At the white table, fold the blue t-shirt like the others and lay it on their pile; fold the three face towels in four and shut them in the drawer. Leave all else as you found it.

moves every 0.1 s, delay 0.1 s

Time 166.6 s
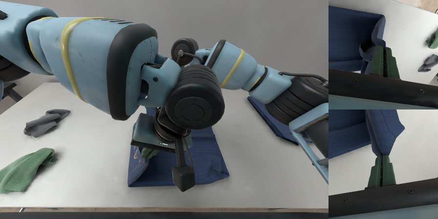C546 R493582339458591500409458499002e578546299 L487577280458591500409458499004e434511292 E500546

B499466499
B499468499
B500471500
B500474500
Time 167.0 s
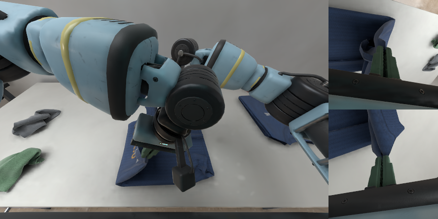C546 R493582339458591500409458500002e578546299 L487577279458591500409458499004e434511292 E500546

B499476500
B499480500
B500483500
B500486500
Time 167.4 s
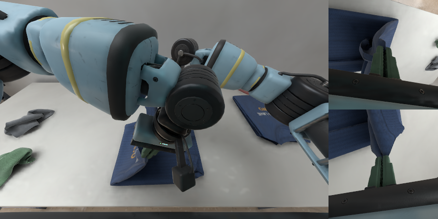C546 R493582339458591500409458499002e579546299 L487577280458591500409458499004e435511292 E500546

B500490500
B500494500
hold
hold
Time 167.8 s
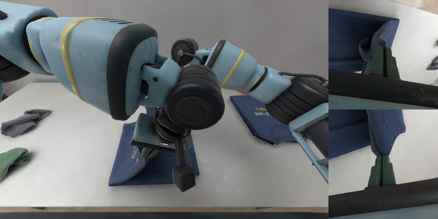C546 R493582339458591500409458499002e579546299 L487577279458591500409458499004e436511292 E500546

hold
hold
hold
hold
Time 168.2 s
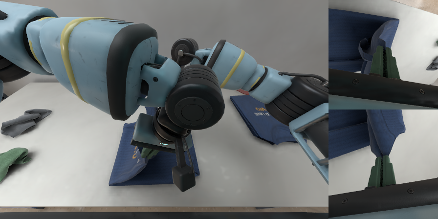C546 R493582339458591500409458500002e580546299 L487577279458591500409458499004e436511292 E500546

hold
R498500500 L498500500 B500499500
R496500500 L496500500 B500497500
R495500500 L495500500 B500495500
R494500500 L494500500 B500493500
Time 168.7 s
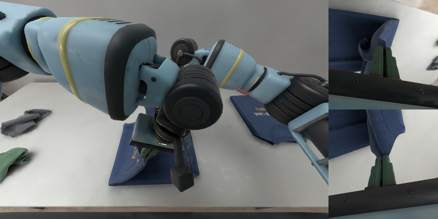C546 R492582339458591500409458500002e579546299 L487577279458591500409458499004e435511292 E500546

R492500500 L492500500 B500491501
R490500500 L490500500 B500490501
R489500500 L489500500 B500488500
R488500500 L488500500 B500487500
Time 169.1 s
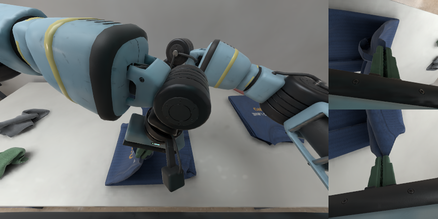C546 R488582339458591500409458500002e576545299 L483577279458591500409458499004e432511292 E500546

R487500500 L487499500 B500486501
R486500500 L485499500 B500485501
R485500500 L484500501 B500484500
R484500500 L484500500 B500484500
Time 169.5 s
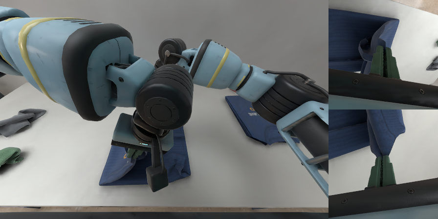C546 R483582339458591500409458499002e571545300 L477577279458591500409458499004e426511291 E500546

R485500500 L485500500 B500484501
R484500500 L484500500 B500484501
R483500499 L484500500 B500484501
R485500500 L484500500 B500484500
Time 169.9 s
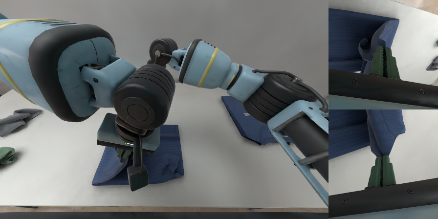C546 R476582339458591500409458499002e564545300 L471577279458591500409458499004e419512290 E500546

R486499500 L485500500 B500484500
R486499500 L486500500 B500485500
R487500500 L487499500 B500487501
R488500500 L488500500 B500488501
